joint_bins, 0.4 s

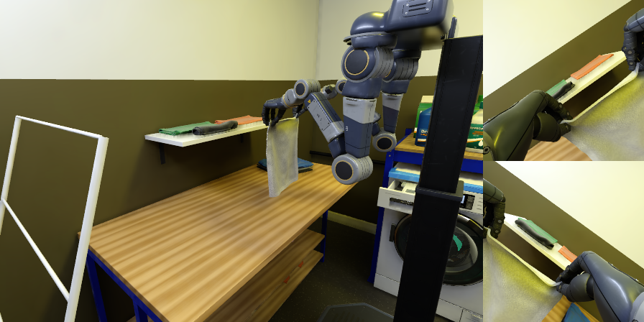R joints 44 13 -61 133 3 -74 14, 462 -104 1224, 45 16 -88, 87 16 47, 0, tips 15 42 124, 22 51 126, 4 51 126, -13 47 122, -27 49 109. L joints -12 6 -2 131 0 -74 7, 462 99 1211, 42 -18 -89, -89 12 -44, 0, tips 14 -40 125, 26 -50 125, 5 -50 127, -12 -47 122, -28 -49 109. Torso joints 790. Base. Camera -140 989 1354, 63 -72 -28, -76 -65 -3

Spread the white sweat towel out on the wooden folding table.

120 121 124 124 102 130 142 1 128 128 128 128 128 128 128 128 128 128 128 128 128 128 128 125 127 125 126 113 134 133 0 128 128 128 128 128 128 128 128 128 128 128 128 128 128 128 128 128 128 128
